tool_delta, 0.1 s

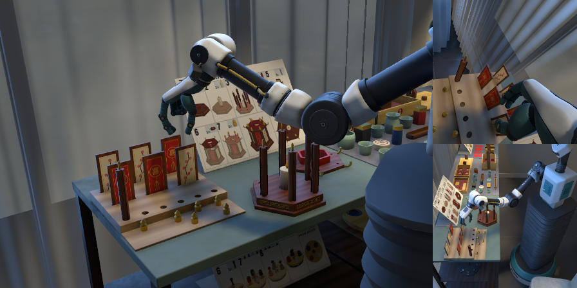R -112 401 1171, 0 100 0, -95 0 31, 29, tips 15 25 124, 23 69 125, 6 69 125, -10 40 66, -22 39 59. Base. Camera 611, -2 36 93, 100 5 0

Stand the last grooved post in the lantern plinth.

R501500500t500500500m500500500r500500500l500500500 B501498505
